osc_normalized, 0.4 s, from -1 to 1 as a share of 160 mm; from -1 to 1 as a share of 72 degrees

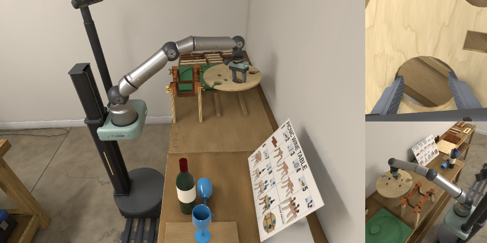R 729 131 220, 10 -12 -99, -62 77 -15, 61. Base. Camera 502 -1122 929, -8 78 -62, 100 4 -8

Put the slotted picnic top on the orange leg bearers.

[-0.304, -0.048, 0.371, -0.002, 0.007, -0.313, -0.33, 0.000, 0.000, 0.000]
